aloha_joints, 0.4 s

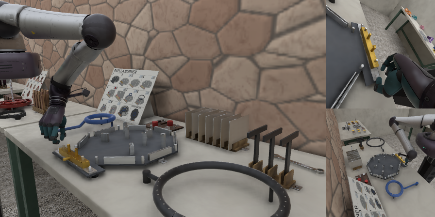R joints 41 98 36 133 67 -89 38, 187 -48 869, 0 0 -100, -43 -90 0, 10, tips 18 28 107, 18 64 108, 7 43 71, -10 42 62, -22 40 56. Torso joints 883. Base. Camera 157 -1024 1189, 41 89 -22, 91 -42 -2
[0.723, 1.716, 0.634, 2.320, 1.166, -1.556, 0.659, 0.11, 0.018, 0.028, 0.107, 0.018, 0.064, 0.108, 0.007, 0.043, 0.071, -0.010, 0.042, 0.062, -0.022, 0.040, 0.056, 0.883, 0.000, 0.000, 0.000]

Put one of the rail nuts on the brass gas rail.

[0.620, 1.546, 0.828, 2.210, 1.276, -1.601, 0.257, 0.11, 0.018, 0.029, 0.107, 0.018, 0.064, 0.108, 0.007, 0.043, 0.074, -0.010, 0.042, 0.063, -0.022, 0.041, 0.058, 0.884, 0.000, 0.000, 0.000]
